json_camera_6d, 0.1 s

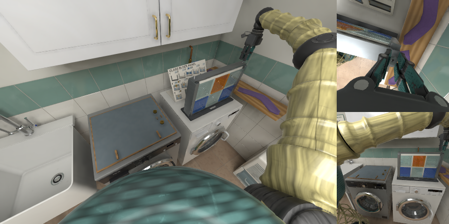R 568 -410 836, 0 66 75, 87 -37 33, 18. Base. Head -8 48. Camera 1589, 0 -67 -75
{"arm": {"position": [0.568, -0.410, 0.836], "rotation": [-0.495, -0.649, 0.578, 0.869, -0.370, 0.329], "gripper": 0.018}, "base": [0.000, 0.000, 0.000], "head": [-0.141, 0.841]}

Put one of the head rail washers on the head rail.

{"arm": {"position": [0.571, -0.405, 0.836], "rotation": [-0.495, -0.649, 0.578, 0.869, -0.369, 0.329], "gripper": 0.011}, "base": [0.000, 0.000, 0.000], "head": [-0.141, 0.840]}
